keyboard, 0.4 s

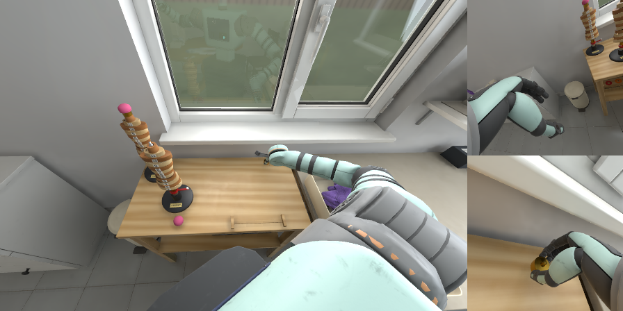R 193 624 526, -21 97 12, 48 0 87, 22, tips 13 21 104, 17 57 105, 3 56 105. L -528 275 -182, 17 98 11, 54 0 -84, 51, tips 12 -7 104, 18 -71 105, 3 -71 105. Base. Head -33 45. Camera 682, 2 74 67, 100 -3 0

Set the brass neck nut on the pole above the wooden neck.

R> a77 r40 s44 q25 x15 thumb 0 1 -1
